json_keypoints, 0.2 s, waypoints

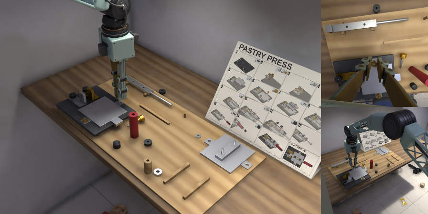R 1059 30 82, 0 0 -100, -27 -96 0, 19. Base. Camera 382 -864 844, 56 57 -60, 71 -70 0
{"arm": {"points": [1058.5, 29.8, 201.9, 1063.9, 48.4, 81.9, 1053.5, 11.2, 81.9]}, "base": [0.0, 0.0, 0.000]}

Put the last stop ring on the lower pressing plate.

{"arm": {"points": [1058.7, 29.9, 199.9, 1062.7, 44.1, 79.9, 1054.7, 15.4, 79.9]}}
